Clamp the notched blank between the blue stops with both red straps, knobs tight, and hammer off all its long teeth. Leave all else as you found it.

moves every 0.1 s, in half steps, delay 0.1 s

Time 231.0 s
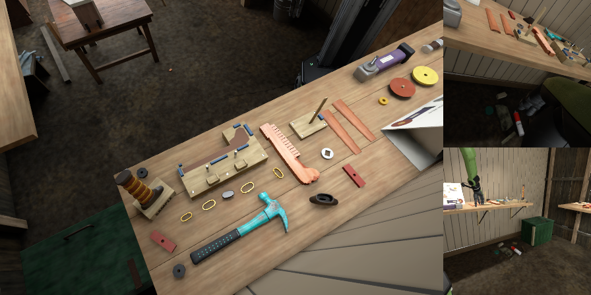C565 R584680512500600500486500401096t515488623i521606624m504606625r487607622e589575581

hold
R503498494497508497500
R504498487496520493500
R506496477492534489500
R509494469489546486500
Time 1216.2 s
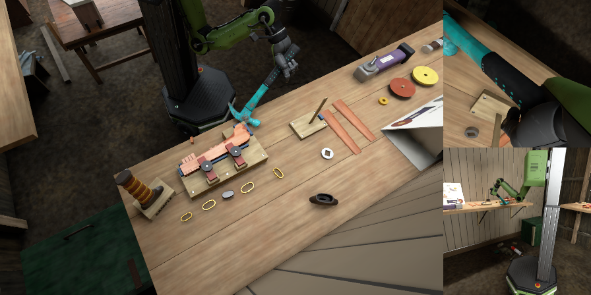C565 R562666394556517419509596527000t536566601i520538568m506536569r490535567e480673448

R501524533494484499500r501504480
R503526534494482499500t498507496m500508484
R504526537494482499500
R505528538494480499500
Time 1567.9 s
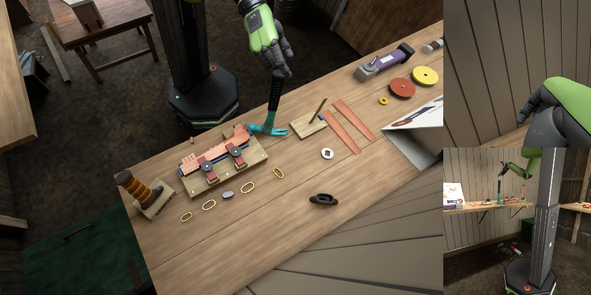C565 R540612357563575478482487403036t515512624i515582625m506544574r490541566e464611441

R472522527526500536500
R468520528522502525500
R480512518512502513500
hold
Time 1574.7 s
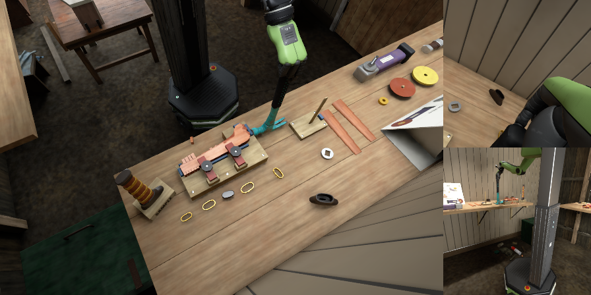C565 R543630365505600501540499408012t517526624i517562626m506545562r490543555e482602438

R502492500495486507500
R504494503495486507500
R504494503496486507500
R502494502496488507500
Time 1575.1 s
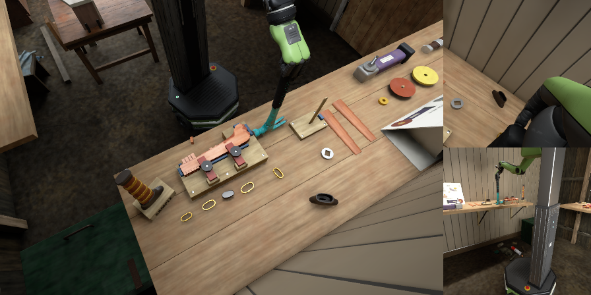C565 R544630364499600498548499413012t517526624i517562626m506545562r490543555e483601438

R502494502496488507500
R502494502496486507500
R502494502494486509500
R502494502495486507500
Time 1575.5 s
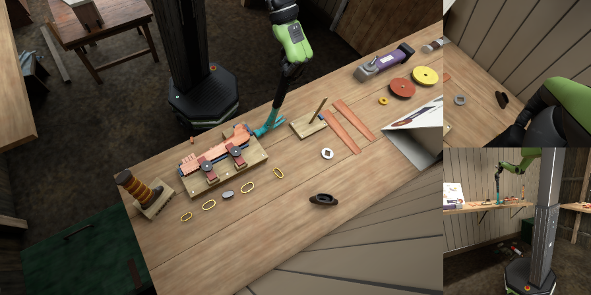C565 R544630364493600494558499418012t517526624i517562626m506545562r490543555e484600438

R504496503496486507500
R504494503495486507500
R502494502495488507500
R499494504495488507500
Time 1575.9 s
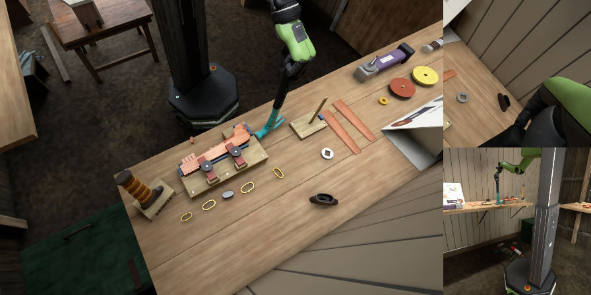C565 R545630364489599490565500424012t517526624i517562626m506545562r490543555e485600438

R501494504493488507500
R502496502493486505500
R502496502493486507500
R502496502493488507500
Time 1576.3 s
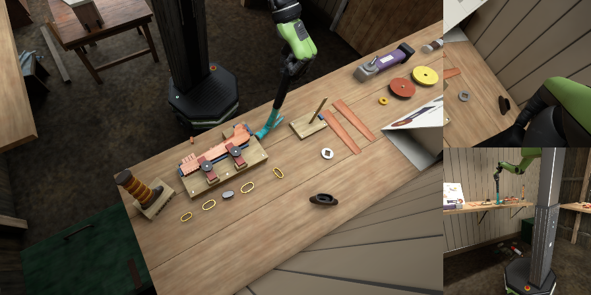C565 R545630364485598484572499431012t517526624i517562626m506545562r490543555e485600439

R502496502493488505500
R502496502493488507500
R499496504493486507500
R502498502491486506500
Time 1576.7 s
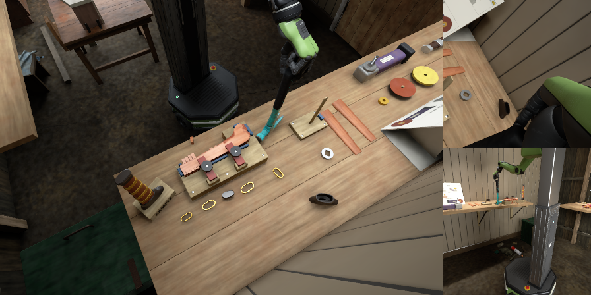C565 R545630364483596478578500438012t518526624i517562626m506545562r490543555e485601439

R502498502491488504500
R502498502493488507500
R500498502493488507500
R500498502493488507500
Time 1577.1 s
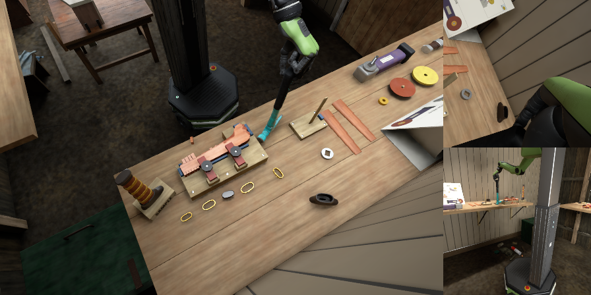C565 R546630364482594472583500445012t518526624i517562626m506545562r490543555e485602440

R502498502493488507500
R502500502491488506500
R502500502491488504500
R499500504491488504500
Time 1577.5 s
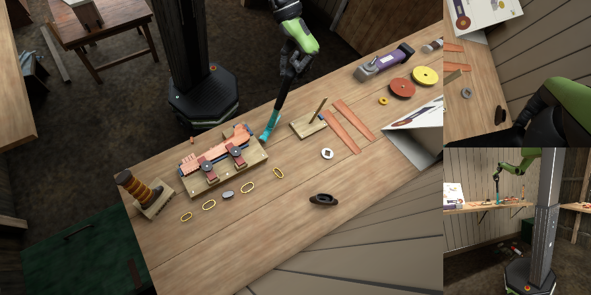C565 R546630364481591463588500453012t518526624i517562626m506545562r490543555e484603441

R502502502491488504500
R502502502489488504500
R502502502491488504500
R500502502
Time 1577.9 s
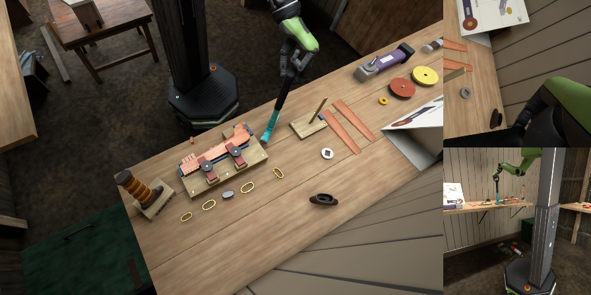C565 R546630364481588456592500461012t518527624i517562625m506545562r490543555e483605443

R500502500498498502500
hold
hold
R500506500498496502500
R500512500495494503500
